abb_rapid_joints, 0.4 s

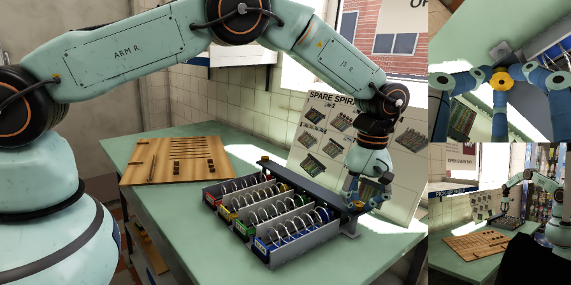R joints 23 59 59 2 57 -133, 600 -263 91, 1 0 -100, -32 95 -1, 21, tips 0 -17 146, 17 10 145, -16 10 145. Torso joints 313. Base. Camera 15 -530 451, 51 78 -35, 83 -55 0
MoveAbsJ [23.3,58.9,59.1,2.2,57.1,-133.0], vmax, fine, tool0;
g_MoveTo 20.9;
Set_thumb [0.0,-16.7,145.9];
Set_index [17.3,9.6,145.2];
Set_middle [-16.0,9.9,145.3];
Set_torso [313.3];
Set_base [0.0,0.0,0.0];

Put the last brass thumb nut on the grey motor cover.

MoveAbsJ [23.6,58.8,59.6,2.7,56.9,-82.5], vmax, fine, tool0;
g_MoveTo 6.4;
Set_thumb [0.0,-5.8,140.6];
Set_index [1.5,1.6,136.6];
Set_middle [-2.4,3.2,138.4];
Set_base [-0.1,0.2,0.0];
